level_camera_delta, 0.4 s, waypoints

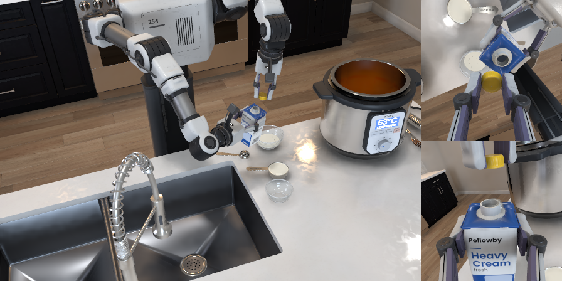R 81 843 1216, 70 5 71, 69 20 -69, 53. L 111 764 1222, -14 99 9, -98 -15 12, 26. Camera 1041, -4 61 79, 100 6 0

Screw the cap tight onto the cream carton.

R500500500500500500497 L484504488503483502495
